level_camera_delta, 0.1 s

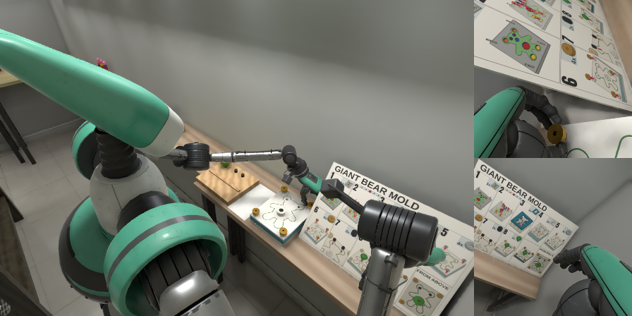R 249 441 259, 0 100 0, 83 0 55, 96, tips 15 -12 123, 21 106 124, 4 106 125, -13 107 122, -28 104 102. L 256 743 687, 0 100 0, -92 0 38, 23, tips 16 -28 124, 24 -66 125, 6 -66 125, -9 -40 57, -22 -40 52. Base. Camera 810, -2 60 80, 100 3 0

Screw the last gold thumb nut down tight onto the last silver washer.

R500500500 L500501499501446500502t500500500i500499500m500498500r500500501l501500501
